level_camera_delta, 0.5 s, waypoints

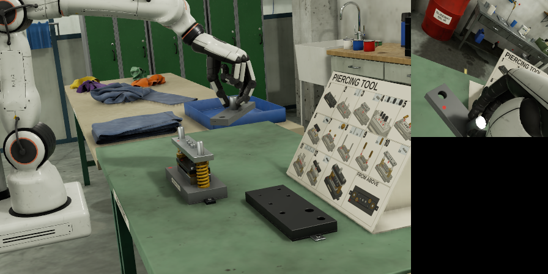R 51 261 1432, 4 100 -1, 99 -4 -9, 13, tips 22 49 176, 35 83 178, 9 84 178, -14 60 80, -31 59 72. Base. Camera 469, -2 24 97, 100 9 0

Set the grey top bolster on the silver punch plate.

R403483425501433500487t503532488i496484494m499485493r500500500l501500500 B500500500
